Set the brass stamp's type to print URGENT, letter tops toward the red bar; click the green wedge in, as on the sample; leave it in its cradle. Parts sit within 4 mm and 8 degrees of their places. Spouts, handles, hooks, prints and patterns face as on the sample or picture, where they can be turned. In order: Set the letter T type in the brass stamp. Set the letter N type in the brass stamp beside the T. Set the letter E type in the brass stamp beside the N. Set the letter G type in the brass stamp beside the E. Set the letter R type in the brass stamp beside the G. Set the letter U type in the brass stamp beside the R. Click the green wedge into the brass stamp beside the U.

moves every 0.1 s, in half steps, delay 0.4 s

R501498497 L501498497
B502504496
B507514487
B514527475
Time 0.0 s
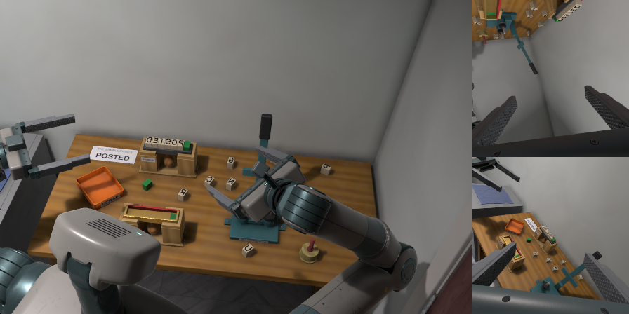C547 R511713442457550575573471561128e595741404 L417733483589507544456492590128e331799413

B521539465
B526547458
B528552453
B528551452
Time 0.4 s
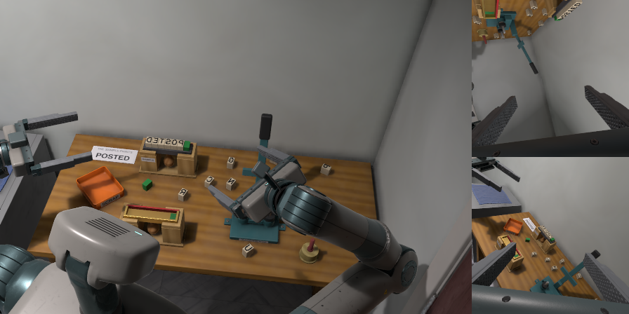C547 R511712443460549577576471558128e593741403 L419733487591507541460492591128e330799422

B525547456
B521539464
B515529473
B508516485
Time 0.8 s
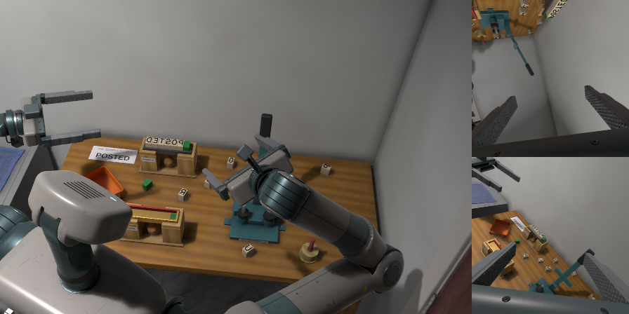C547 R509713455471550581583471548128e585741402 L423734511596507528472492596128e327799457

hold
hold
hold
hold
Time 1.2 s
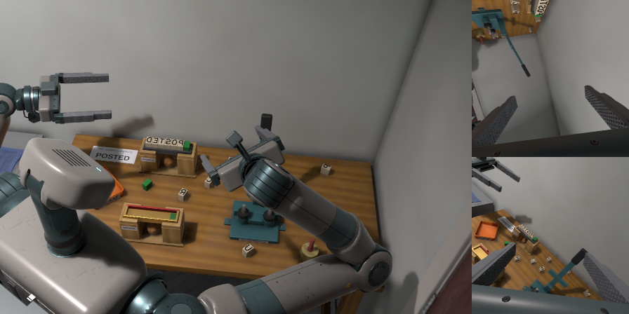C547 R508713462478550584586471541128e581741402 L428734525598507520481492598128e328799478

hold
hold
hold
hold
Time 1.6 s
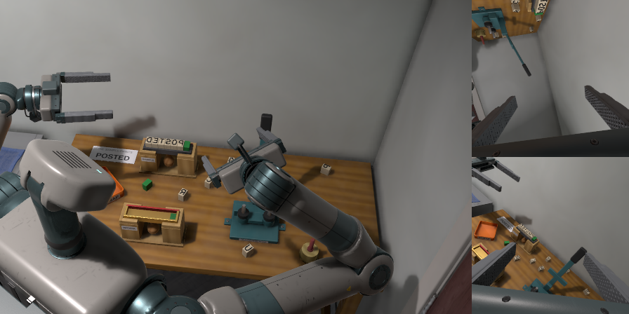C547 R509713460477550584586471541128e580741402 L428733523598507520481492598128e328799478

hold
hold
hold
L508502503501500502460
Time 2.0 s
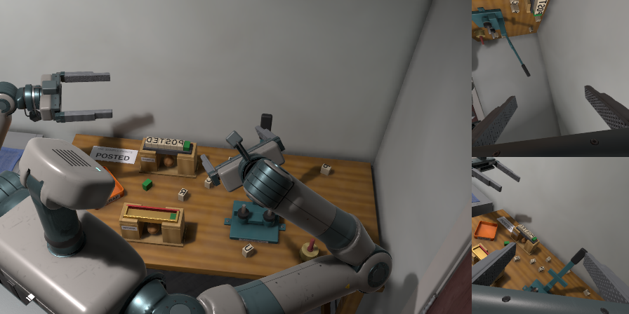C547 R509713461477550584586471541128e580741403 L428733524598507520480492598128e328799478

L520508511505500503460
L542520524512500511460
L564532537519502515460
L589546547528502526463
L607558553539504535500
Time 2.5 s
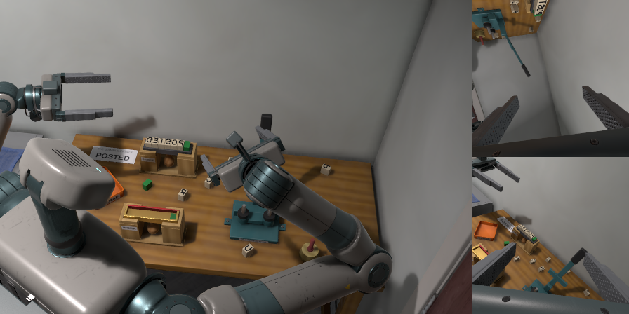C547 R509713461477550584586471541128e580741402 L429734525598508520481491598090e328799479

L617564552545508543500
L619566548550512549500e554436602
L616566542553516552500e572438601
L614566536556518555500e591444599
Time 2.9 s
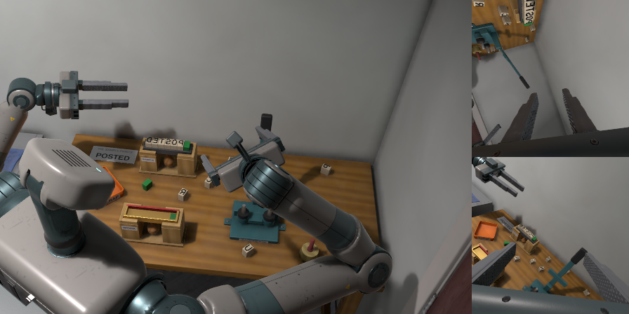C547 R509713461478550584587471541128e580741402 L445743533596519520486472595046e331794488

L610564532556522555500e607448593
L609562527556526555500
L606560524554532556500
L606560522551536559500
